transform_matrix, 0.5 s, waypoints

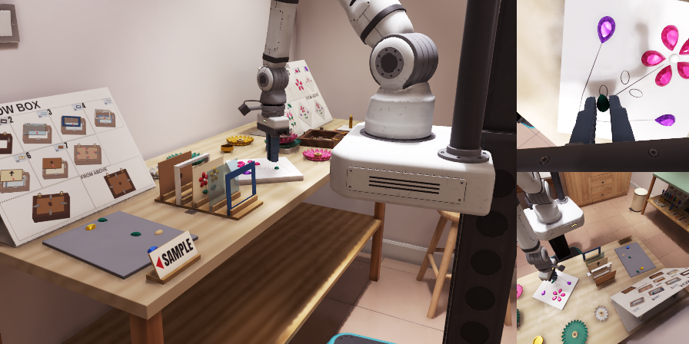R 415 -154 821, -1 1 -100, 75 -66 -1, 14. Base. Camera -43 1089 1200, 36 -88 -31, -93 -37 0
matrix: 0.663 0.748 -0.007 0.415 0.748 -0.663 0.006 -0.154 0.000 -0.009 -1.000 0.821; gripper: 0.014
base: 0.000 0.000 0.000

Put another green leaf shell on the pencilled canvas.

matrix: 0.663 0.748 -0.007 0.416 0.748 -0.663 0.006 -0.155 0.000 -0.009 -1.000 0.793; gripper: 0.013
